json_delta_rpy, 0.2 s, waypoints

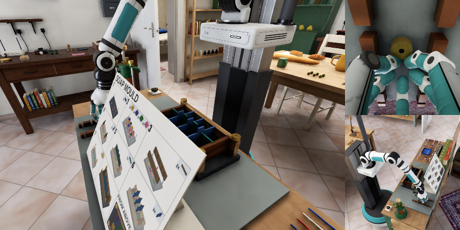R 715 -8 35, 18 0 -98, 79 60 14, 19, tips 0 -18 147, 17 -5 147, 10 14 147, -10 14 146, -17 -5 146. Base. Camera 782 674 441, -43 -74 -52, -86 50 0

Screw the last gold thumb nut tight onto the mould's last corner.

{"arm": {"position": {"x": -26.5, "y": 0.7, "z": -1.1}, "rotation": {"roll": 0.0, "pitch": 0.8, "yaw": -0.2}, "thumb": {"thumb_x": 0.0, "thumb_y": 0.1, "thumb_z": 0.1}, "index": {"index_x": 0.3, "index_y": -0.2, "index_z": 0.1}, "middle": {"middle_x": 0.1, "middle_y": 0.3, "middle_z": 0.1}, "ring": {"ring_x": -0.1, "ring_y": 0.3, "ring_z": 0.1}, "little": {"little_x": 0.1, "little_y": 0.1, "little_z": 0.0}}, "base": {"forward": 0.2, "left": 0.1, "turn_left": 0.0}}
